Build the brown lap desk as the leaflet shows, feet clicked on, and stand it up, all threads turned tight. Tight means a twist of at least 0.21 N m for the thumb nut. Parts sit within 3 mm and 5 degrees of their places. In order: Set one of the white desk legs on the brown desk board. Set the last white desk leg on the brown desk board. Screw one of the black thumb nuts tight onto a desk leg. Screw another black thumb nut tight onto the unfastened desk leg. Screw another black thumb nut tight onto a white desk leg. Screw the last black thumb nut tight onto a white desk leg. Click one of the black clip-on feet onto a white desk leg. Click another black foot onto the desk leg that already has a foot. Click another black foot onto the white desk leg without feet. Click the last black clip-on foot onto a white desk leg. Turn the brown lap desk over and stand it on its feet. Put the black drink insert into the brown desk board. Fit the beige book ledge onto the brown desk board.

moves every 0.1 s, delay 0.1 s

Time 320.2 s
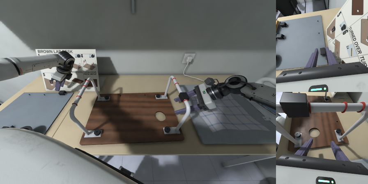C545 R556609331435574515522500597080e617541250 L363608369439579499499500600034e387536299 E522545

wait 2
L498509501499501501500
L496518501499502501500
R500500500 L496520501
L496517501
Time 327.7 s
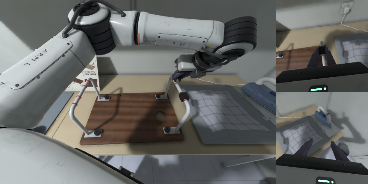C545 R649557281544576548574500432080e630534179 L550568346498579562600500504027e477512313 E522545

hold
L500502501
L500506500
L500510500
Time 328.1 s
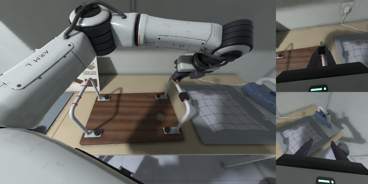C545 R649557281544576548574500432080e630534179 L550569346498579562600500504027e477513313 E522545

L500511500
L500511500
L500512500
L500515500
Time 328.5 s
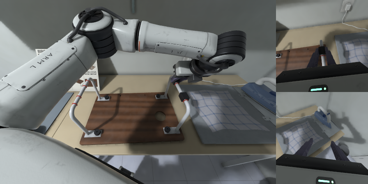C545 R649557281544576548574500432080e630534179 L551573346498578562600500504027e478515314 E522545

L500522500
R501502502 L500528500
L500529501
hold
